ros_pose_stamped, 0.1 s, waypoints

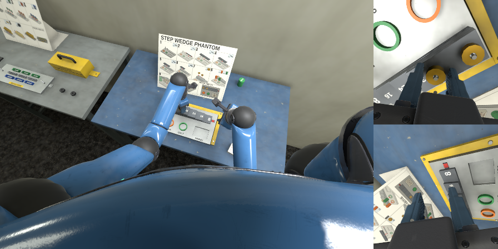R 398 -216 175, 47 -1 -88, -71 59 -39, 41. L 530 -29 66, 0 -1 -100, 94 33 0, 38. Base. Head -7 66. Camera 90 -7 821, 41 -5 -91, -12 -99 0
right_pose: {position: {x: 0.3979, y: -0.2158, z: 0.1746}, orientation: {x: -0.441, y: 0.864, z: -0.113, w: 0.216}}
right_gripper: {position: 0.0406}
left_pose: {position: {x: 0.5301, y: -0.0290, z: 0.0658}, orientation: {x: 0.578, y: 0.816, z: -0.004, w: 0.001}}
left_gripper: {position: 0.0381}
base: {forward: 0.0000, left: 0.0000, turn_left: 0.000}
head: {pan: -0.119, tilt: 1.150}

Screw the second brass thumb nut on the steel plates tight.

right_pose: {position: {x: 0.3984, y: -0.2150, z: 0.1744}, orientation: {x: -0.441, y: 0.864, z: -0.113, w: 0.216}}
left_pose: {position: {x: 0.5307, y: -0.0290, z: 0.0662}, orientation: {x: 0.398, y: 0.917, z: -0.005, w: -0.001}}
left_gripper: {position: 0.0151}
head: {pan: -0.138, tilt: 1.142}
